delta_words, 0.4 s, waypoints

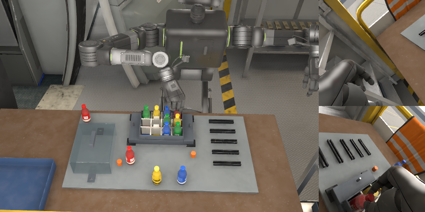R 78 976 907, 4 100 -5, 46 -6 -89, 4, tips 15 33 124, 16 58 125, 7 45 62, -10 42 56, -22 41 51. L 593 875 917, -1 100 -6, 4 6 100, 20, tips 15 -22 124, 15 -72 126, 7 -43 74, -10 -40 66, -21 -39 59. Base. Camera 1087, 0 73 69, 100 0 0

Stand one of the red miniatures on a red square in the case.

R up 4 near 1 tipaway 0 open 5t500497500i499503500m500500500r499500500l501500500 L close 1t500500500i501500499m500500500r500500499l499500500 B500500500
